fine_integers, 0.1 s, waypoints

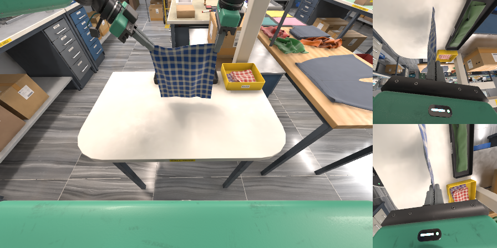R 641 -109 273, 16 9 -98, 99 0 17, 2. L 648 129 277, 14 -64 -76, 98 0 19, 2. Base. Head 0 52. Camera 130 1 489, 61 0 -79, 0 -100 0
64087,-10861,27344,21704,21775,2777,190,64761,12911,27688,18166,16991,-4677,185,0,0,0,-5,9081

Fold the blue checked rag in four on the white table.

62846,-10894,25041,21690,21802,2777,0,63527,12821,25422,18159,17011,-4698,0,4,19,9,-132,9040
